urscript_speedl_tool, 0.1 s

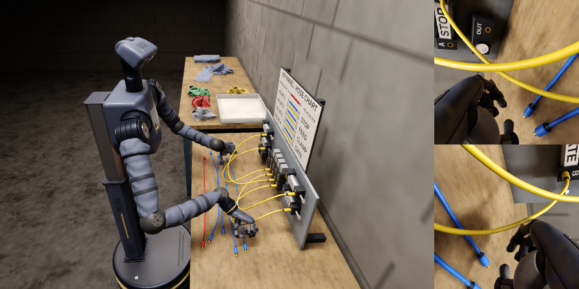R 141 937 695, 6 77 -64, 100 0 9, 11, tips 17 28 106, 18 65 108, 6 43 74, -10 40 66, -22 40 59. L 81 935 1332, -15 77 62, -97 0 -24, 11, tips 17 -29 106, 18 -65 108, 6 -43 74, -10 -40 66, -21 -39 60. Base. Camera 989, 1 54 84, 100 -1 0

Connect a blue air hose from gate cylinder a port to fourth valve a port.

speedl(in_tool([0.000, 0.000, 0.000, 0.00, 0.00, 0.00]), a=5) # right
rq_move(226) # right
set_thumb([0.000, 0.000, 0.000]) # right
set_index([0.000, 0.000, 0.000]) # right
set_middle([0.000, 0.000, 0.000]) # right
set_ring([0.000, 0.000, 0.000]) # right
set_little([0.000, 0.000, 0.000]) # right
speedl(in_tool([0.000, 0.000, 0.000, 0.00, 0.00, 0.00]), a=5) # left
rq_move(227) # left
set_thumb([0.000, 0.000, 0.000]) # left
set_index([0.000, 0.000, 0.000]) # left
set_middle([0.000, 0.000, 0.000]) # left
set_ring([0.000, 0.000, 0.000]) # left
set_little([0.000, 0.000, 0.000]) # left
set_base([0.000, 0.000, 0.00])
